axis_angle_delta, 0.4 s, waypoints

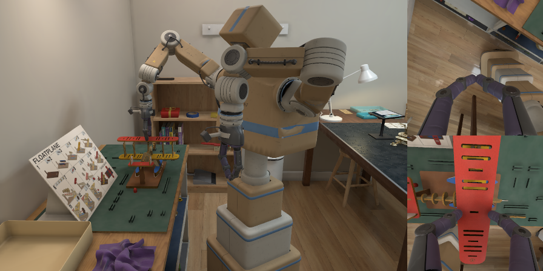R 335 -428 195, 0 -1 -100, -51 -86 0, 44, tips 0 -31 146, 0 30 147. L 347 321 298, 0 0 -100, 0 -100 0, 0, tips 0 9 145, 0 -5 146. Base. Camera 778 967 667, -45 -84 -31, -88 48 -1

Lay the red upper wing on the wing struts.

right position: 0.0 0.0 -1.2; gripper: 3.0; thumb: 0.0 3.2 -1.3; index: 0.0 -4.5 -2.2
left position: 0.0 0.0 -0.1; gripper: 0.0; thumb: 0.0 -0.2 -0.1; index: 0.0 0.4 -0.2
base: 0.0 0.0 0.0
